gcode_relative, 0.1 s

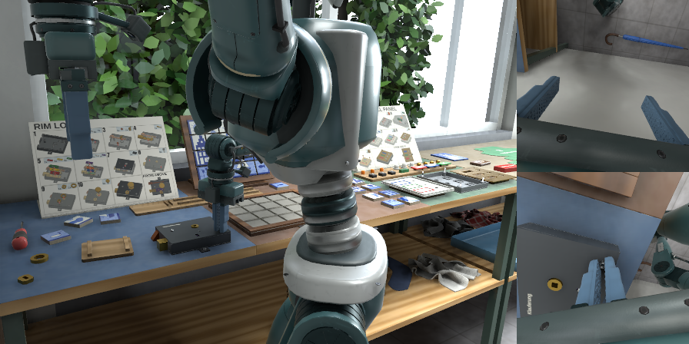R 257 -232 43, 1 0 -100, -96 29 -1, 8. L 252 300 359, -1 -1 -100, -64 76 0, 110. Base. Camera -84 737 452, 24 -94 -25, -97 -25 2

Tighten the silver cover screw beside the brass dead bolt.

T1 G91 G1 X0.0 Y0.0 Z0.0 A0.0 B0.0 C7.0 S22.8
